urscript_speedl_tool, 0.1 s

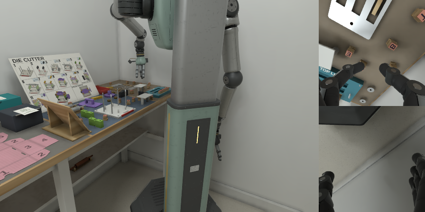R 390 774 1201, 5 100 2, -42 0 91, 126, tips 0 -75 145, 23 74 147, 0 74 147, -23 74 147. L -124 301 1501, 9 99 -9, 8 8 99, 24, tips 0 22 145, 23 -102 129, 0 -20 146, -23 -96 135. Base. Camera 1207, 1 34 94, 100 -2 0

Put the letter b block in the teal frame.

speedl(in_tool([0.000, 0.000, 0.000, 0.00, 0.00, 0.00]), a=5) # right
rq_move(0) # right
set_thumb([0.000, 0.000, 0.000]) # right
set_index([0.000, 0.000, 0.000]) # right
set_middle([0.000, 0.000, 0.000]) # right
set_ring([0.000, 0.000, 0.000]) # right
speedl(in_tool([0.074, 0.096, 0.036, -0.06, -0.05, 0.82]), a=5) # left
rq_move(206) # left
set_thumb([0.000, 0.000, 0.000]) # left
set_index([0.000, 0.000, 0.000]) # left
set_middle([0.000, 0.000, 0.000]) # left
set_ring([0.000, 0.000, 0.000]) # left
set_base([0.000, 0.000, 0.00])
